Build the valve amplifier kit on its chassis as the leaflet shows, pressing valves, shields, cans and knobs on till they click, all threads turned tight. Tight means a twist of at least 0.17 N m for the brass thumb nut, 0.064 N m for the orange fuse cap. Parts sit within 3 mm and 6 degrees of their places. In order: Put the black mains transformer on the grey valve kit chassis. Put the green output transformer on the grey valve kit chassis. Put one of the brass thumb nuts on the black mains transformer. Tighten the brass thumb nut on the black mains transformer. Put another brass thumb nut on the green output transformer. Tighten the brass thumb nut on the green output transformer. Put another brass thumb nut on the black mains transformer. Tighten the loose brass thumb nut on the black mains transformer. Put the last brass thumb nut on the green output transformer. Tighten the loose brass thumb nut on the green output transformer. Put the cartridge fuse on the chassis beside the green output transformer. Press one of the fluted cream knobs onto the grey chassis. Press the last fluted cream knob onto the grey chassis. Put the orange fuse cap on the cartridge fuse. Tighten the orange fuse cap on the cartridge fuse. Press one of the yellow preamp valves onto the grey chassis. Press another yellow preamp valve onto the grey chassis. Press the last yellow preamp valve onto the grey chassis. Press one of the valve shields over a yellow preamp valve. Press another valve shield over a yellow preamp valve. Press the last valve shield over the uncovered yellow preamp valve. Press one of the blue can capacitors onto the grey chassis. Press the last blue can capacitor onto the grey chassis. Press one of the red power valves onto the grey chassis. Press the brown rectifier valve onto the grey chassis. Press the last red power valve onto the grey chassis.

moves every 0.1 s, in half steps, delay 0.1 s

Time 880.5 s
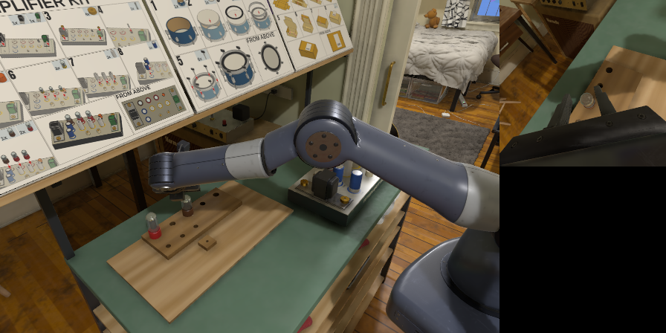C533 R452633433494571570600500508044e533562373

hold
R504508502
R504520505
R503532503
R503538500
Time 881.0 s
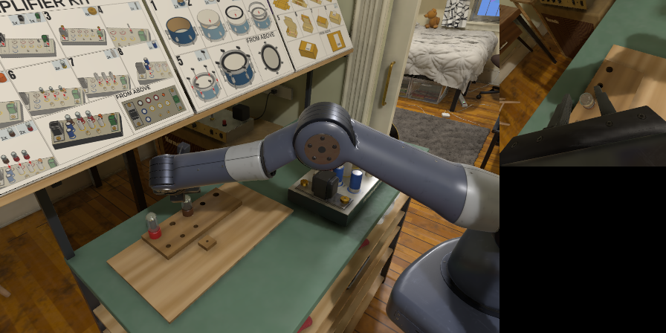C533 R452636434494571570600500508044e533564374

R502540499
R502538499
R503532500
R503522500
R503510500
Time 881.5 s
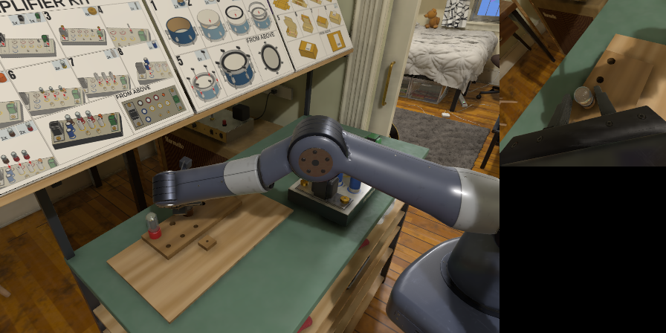C533 R452647434494571570600500508044e531571374

hold
hold
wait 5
R504496499500500500475
hold
R503498500
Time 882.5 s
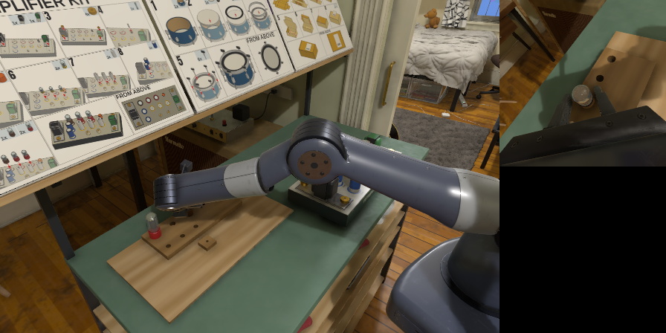C533 R453648434494571570600500508035e531571374

hold
hold
hold
R503492500
R503482500
R503472500
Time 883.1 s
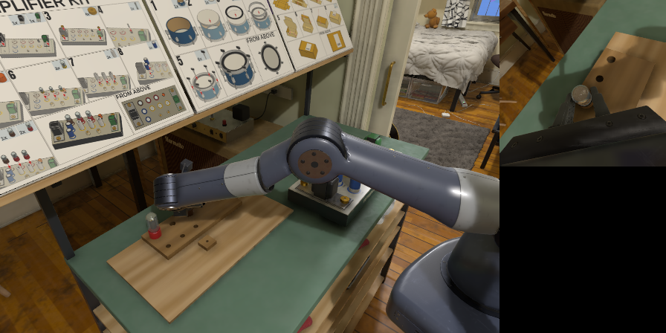C533 R453647434494571570600500508032e531571374

R502468499
R502474499
R503484500
hold
hold
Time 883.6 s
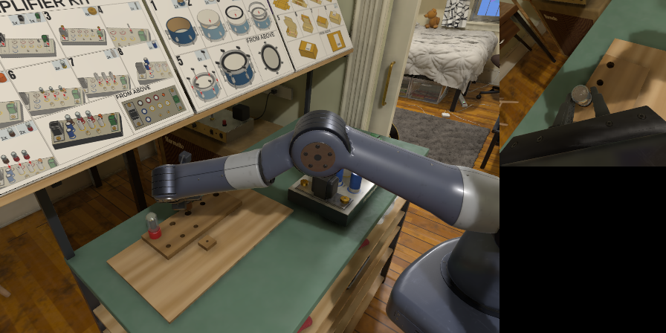C533 R452642434494571570600500508032e532567374

hold
R522484505501502502500
R546468514501506502500
R580456527500516500500
R607456538500526500500
R624460542502534499500
